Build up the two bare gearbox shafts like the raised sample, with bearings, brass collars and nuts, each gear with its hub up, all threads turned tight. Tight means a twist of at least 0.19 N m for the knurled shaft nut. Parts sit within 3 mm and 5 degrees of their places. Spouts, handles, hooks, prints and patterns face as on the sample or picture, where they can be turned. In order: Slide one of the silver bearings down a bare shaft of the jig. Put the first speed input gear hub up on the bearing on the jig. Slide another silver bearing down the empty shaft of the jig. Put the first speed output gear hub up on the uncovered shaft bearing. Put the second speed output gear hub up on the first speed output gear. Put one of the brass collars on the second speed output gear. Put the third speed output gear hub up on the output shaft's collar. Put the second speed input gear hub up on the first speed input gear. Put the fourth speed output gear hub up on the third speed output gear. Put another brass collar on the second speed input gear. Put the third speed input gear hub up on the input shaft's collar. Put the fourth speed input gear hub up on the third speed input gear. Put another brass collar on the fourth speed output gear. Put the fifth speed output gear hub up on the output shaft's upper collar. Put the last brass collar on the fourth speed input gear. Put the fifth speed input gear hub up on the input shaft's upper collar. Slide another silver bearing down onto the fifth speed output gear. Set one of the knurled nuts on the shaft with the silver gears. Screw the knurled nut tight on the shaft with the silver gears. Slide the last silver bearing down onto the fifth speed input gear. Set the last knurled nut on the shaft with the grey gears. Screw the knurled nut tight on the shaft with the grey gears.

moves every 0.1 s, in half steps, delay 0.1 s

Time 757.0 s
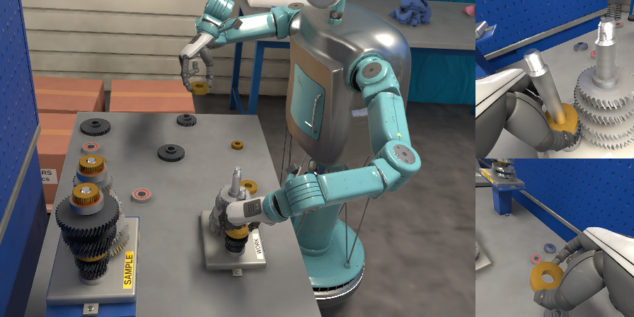C535 R492659558522591464414500449029t516517624i516576625m506545563e497657649 L520700464495591542599500511029t513483624i515423625m506455562e607663482

Lt500501500i501498500
Lt500501500i500498500
Lt500503500i500496500
Lt501510500i500492500m500501505
Lt501508500i499494500m500502507
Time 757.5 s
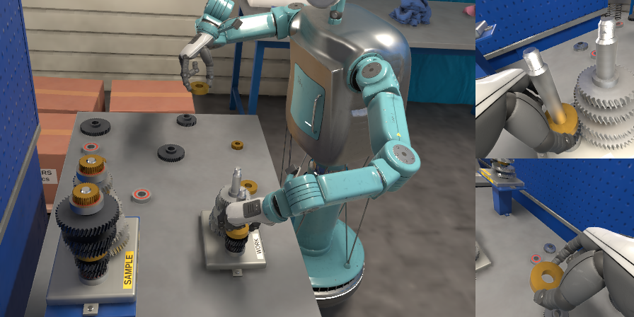C535 R491659558522591464414500449029t516517624i516576625m506545563e497657649 L520700464496591542599500511039t514490624i516416625m506456565e607663482

Lt501505500i499497500m500501509
Lt501501500m500500506
L500494500m500500504
L500486500m500500503
L500466500e501482496
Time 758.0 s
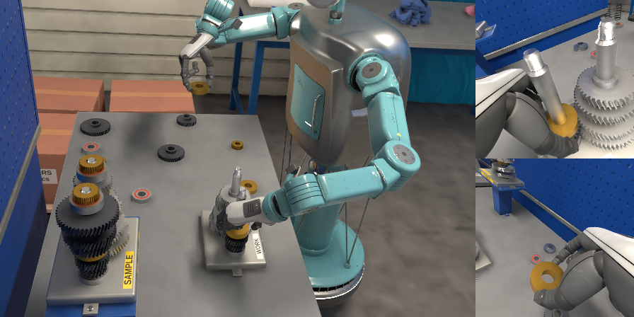C535 R491659558522591464414500449029t516517624i516576625m506545563e497657649 L520699464496591542599500511042t515493624i515414625m506457573e607662482

L500446500t500499500
L500422500
L500402500
L501392502
L502392507
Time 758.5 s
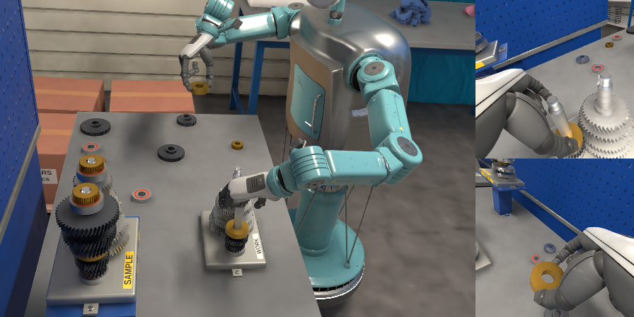C535 R491659558522591464414500449029t516517624i516576625m506545563e497657649 L520675464495591542599500511042t515492624i515414625m506457574e605655480

L509412534
L518440569t500502500i500498500
L523470596t500504500i500496500
L520488605e563488499
L515502610
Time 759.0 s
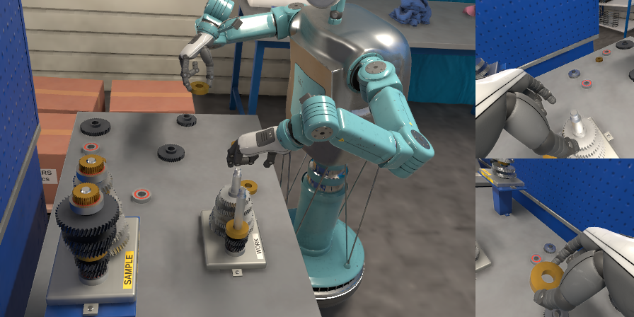C535 R492659558522591464414500449029t516517624i516576625m506545563e497657649 L524664482495591541599500511046t515495624i515411625m506457574e614651480

L510508611
L507514610
L503518609
L499522608
L495524607
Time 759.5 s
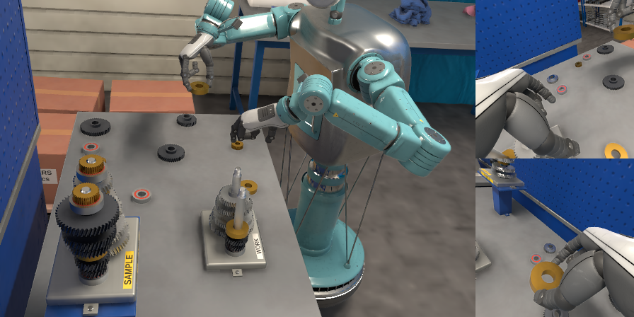C535 R492659558522591464414500449029t516517624i516576625m506545563e497657649 L526667511496591541599500511047t515496624i515411625m506457574e619650480

L491526607
L487528606
L484528603
L480530602e428528507
L476532601
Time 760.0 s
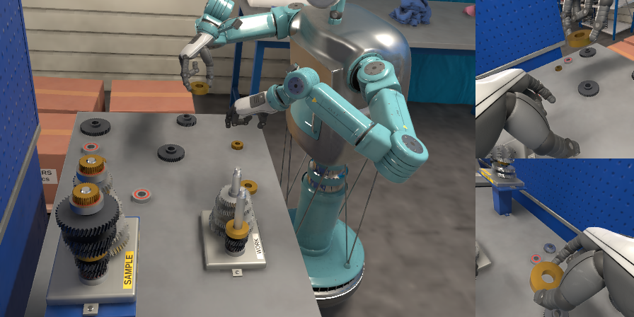C535 R492659558522591464414500449029t516517624i516576625m506545563e497657649 L522675539496591542599500511047t515496624i515411625m506457574e604657481

L474534601
L470536600
L468538599
L465540596
L463540594
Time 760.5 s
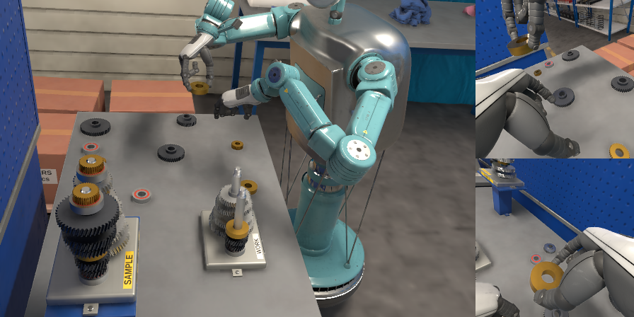C535 R491659558522591464414500449029t516517624i516576625m506545563e497657649 L513686568496591542599499511047t515496624i515411625m506457574e579667491

L460542593
L456542590e429532567
L454544589501500502500e437528570
L451544586e443526571
L448548583e450526575
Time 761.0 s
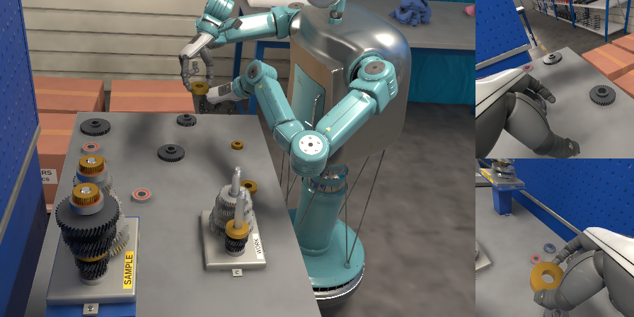C535 R492659558522591464414500449029t516517624i516576625m506545563e497657649 L503696590495591542599500511047t515496624i515411625m506457574e560676509

L446548581e456524577
L445550578e462520577
L442552575
L444550565
L450546552
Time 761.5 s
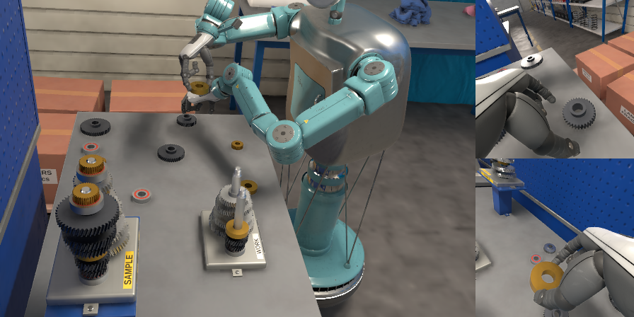C535 R491659558522591464414500449029t516517624i516576625m506545563e497657649 L488710611495591542599500511047t515496624i515410625m506457574e550681530

L463538535
L476530520
L487518509
L495508503
hold
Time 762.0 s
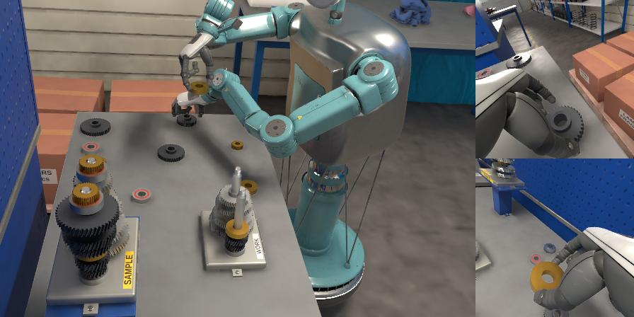C535 R492659558522591464414500449029t516517624i516576625m506545563e497657649 L482716617495591542599500511047t515496624i515411625m506457574e549683537

hold
hold
hold
L501514498
L501524498t500498500i500503500
L501522498t500492500i500508500
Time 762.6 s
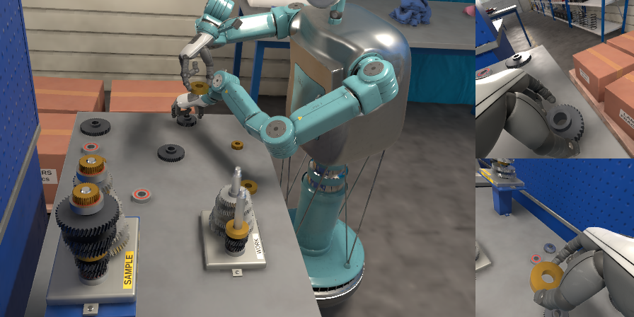C535 R491659558522591464414500449029t516517624i516576625m506545563e497657649 L482719616495591542599500511047t515495624i515411625m506457574e549684537

L498512499t500497500i500503500
Lt501484499i501515499m500500498
L500502500t502471496i502528496m500500497
L502502501501502498500t503460491i504539491m500500497
Lm500500497
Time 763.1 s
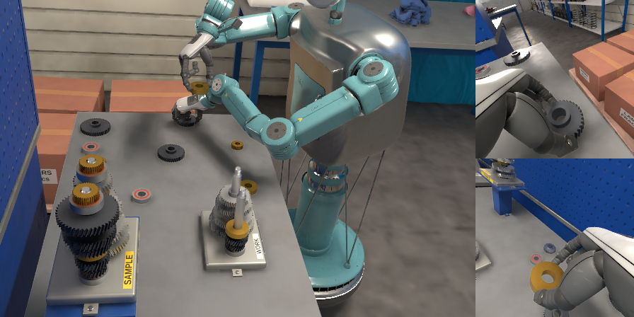C535 R491659558522591464414500449029t516517624i516576625m506545563e497657649 L482720616495590542599500510037t515489624i515417625m506457572e550685537

Lt503458488i504541488m500500497
L500500500m500500497
L501492496t503459489i505540489m500500497
L506484493t502462491i506536491m500500497e495488488
L517468484t501468493i505531493m500500497
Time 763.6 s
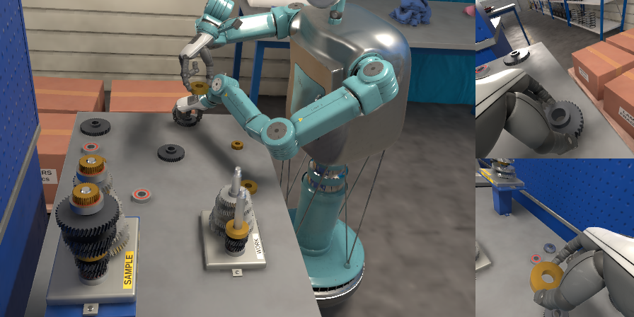C535 R491659558522591464414500449029t516517624i516576625m506545563e497657649 L483719616496591542599500510037t515489625i515418625m506457567e549684536

L529454471t501473495i502526495m500500497
L543446452t500477497i502523497m500500497
L553444438t500479497i502520497m500499498
L557446429t500480498i502520498
L556450424t502476497i503523497m500499499e534478422
